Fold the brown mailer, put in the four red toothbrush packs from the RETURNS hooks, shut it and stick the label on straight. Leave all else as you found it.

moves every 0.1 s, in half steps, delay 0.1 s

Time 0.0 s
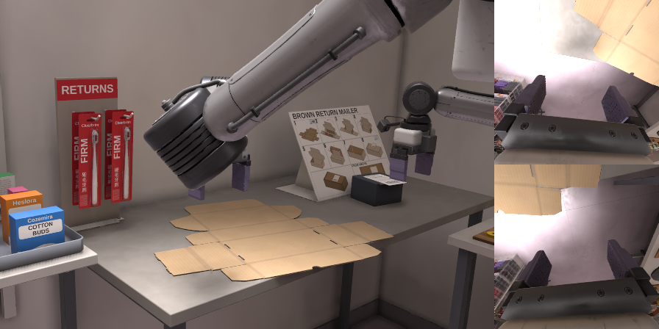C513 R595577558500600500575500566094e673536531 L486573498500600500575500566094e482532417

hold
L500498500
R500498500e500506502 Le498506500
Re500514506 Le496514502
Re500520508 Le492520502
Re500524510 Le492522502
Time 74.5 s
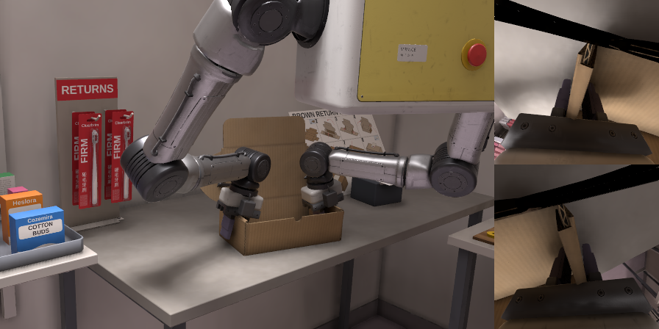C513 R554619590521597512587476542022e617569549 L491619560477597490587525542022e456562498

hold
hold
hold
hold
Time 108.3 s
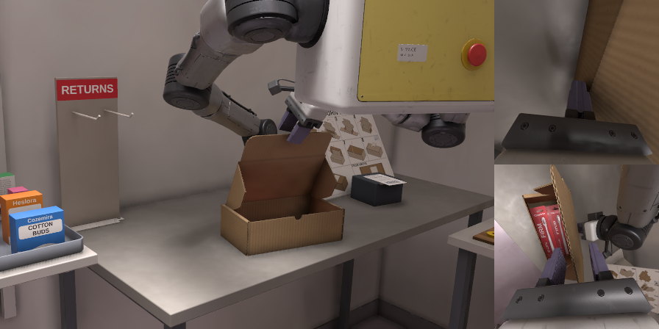C513 R524559571459587528460455580036e618547575 L512607594510598480543478413000e467525542

R496508502500500500500
hold
R500500500
hold
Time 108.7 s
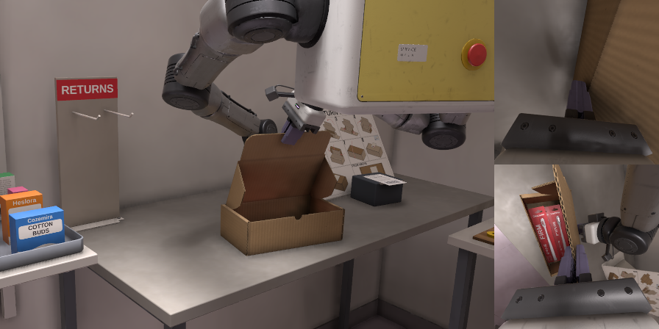C513 R523561572459587528460455580005e618548575 L512607593510598480543478413000e467525542

hold
hold
R500500498504500502500
R504504494518500510500
R508510488534500517500
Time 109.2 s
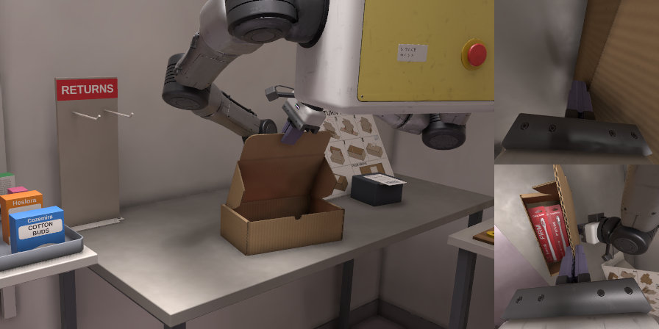C513 R523561572458586529460454579002e618548575 L512607593510597480543478413000e467525542

R510518482551500525500
R510522482561500531500e543526467
R508524484565500532500e545526463
R508526488567500532500e541532455
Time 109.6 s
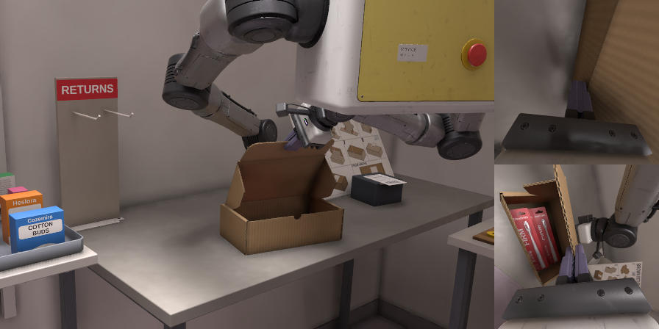C513 R525564568446564555471425559002e625553569 L512607593509598480543478413000e467525542

R506528490567500532500e535536449
R504532494567500534500e525534451 L502500498
R502534498569502534500e507528458
R500536502571502534500e487524470
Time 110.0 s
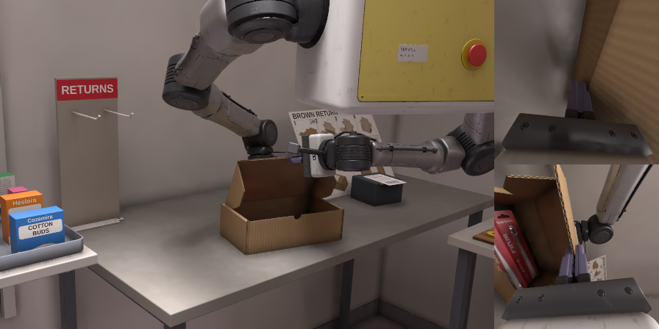C513 R526570566435516575493401515002e633560559 L512607593509598480543478413000e467525542

R496534506571502534500e468522483 L500498498498500498500
R494534510571500534500e446520491
R494524510555500527518
R496512506526500513500 L500498500
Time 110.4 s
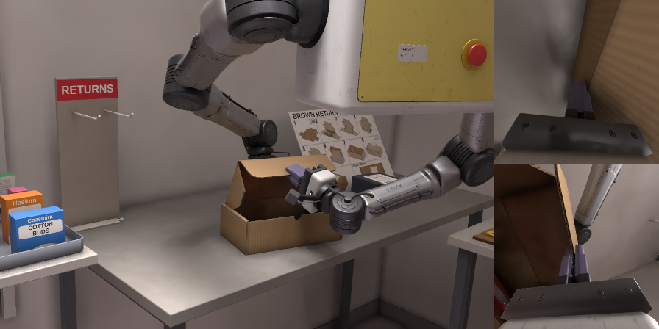C513 R526577566439459568519409463002e627564555 L512607593510597480543478413000e467525542

hold
hold
hold
R500500502
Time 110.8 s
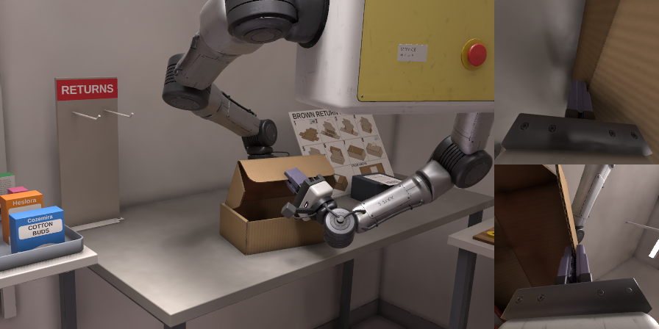C513 R525579567441448562524416452005e623565554 L512607593510597480543477413000e467525542

hold
hold
R500514504478502491514 L502500498504500502500
R498536506441506473500 L502500498512500506500
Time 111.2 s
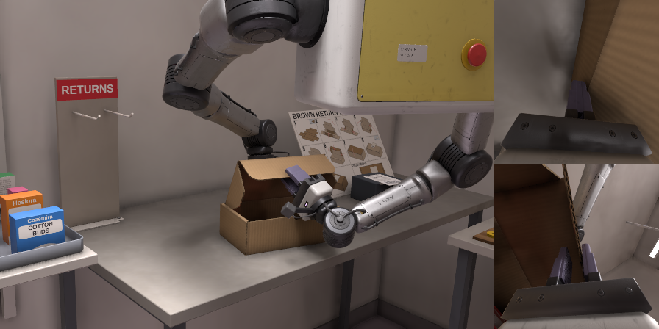C513 R525579567441448562524415452020e623565554 L512607593510597480543477413000e467525542

R502550500419508462516e540504483 L502500496516500508500
R506548488413510458500e532502487 L502502496516500508500
R510542484417512458500e516502492 L500502498518500510500
R511538478421514458500e498502496 L500504500524502511500
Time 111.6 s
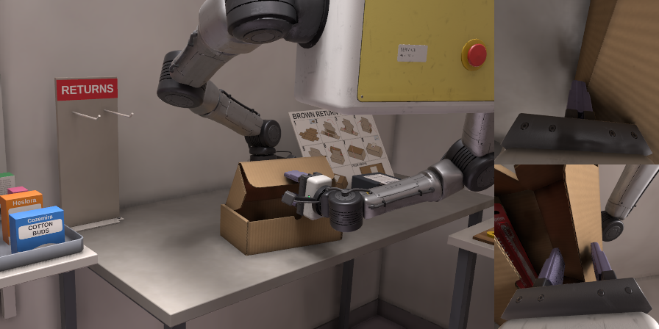C513 R525586567439492578504400493046e630566551 L512607593506599488544487411000e464524542

R511534474431514460504e484504498 L500502500528502513500
R511532474445514465500e476506497 L498502500528500513500
R509534478463512473500 L498504500526500513500
R508538482480510480500 L498504502528500515500
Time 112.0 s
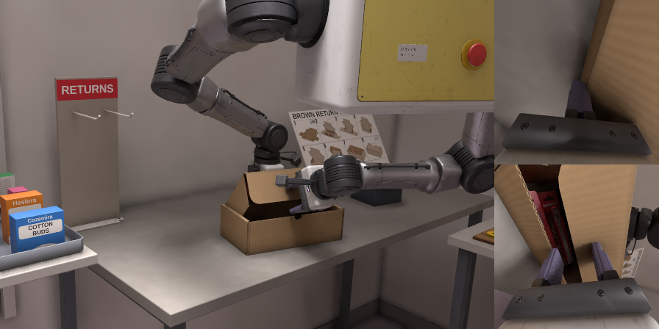C513 R528594561455555571476417549050e628567550 L512607594496600508544509411000e461521541

R506540486492508486500 L498502502528500515500
R506538488 L498502502528502515500
R506536490 L498502502526502513500e504500502
R506530490 L500500500524500511500
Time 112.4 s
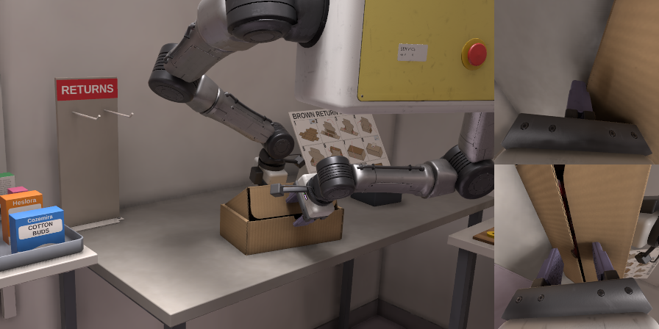C513 R530602557465565568471424558050e625569546 L512607595486595528542532415000e461521541

R504522492 L500500500520500510500
R504514494 L500502500514500508500
R504508494 L500504498508500506500
hold
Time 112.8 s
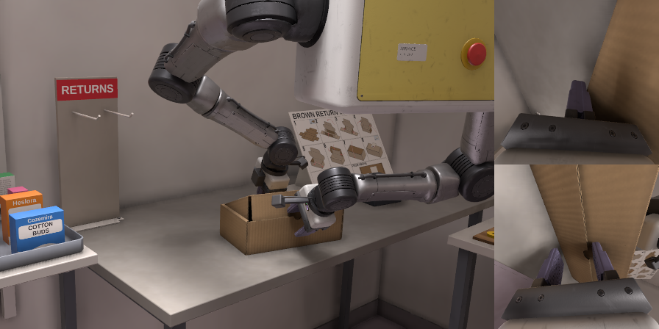C513 R531607555465565568471424558050e626570544 L511606595480589542540546421000e461521541

hold
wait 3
R502500496
hold
hold
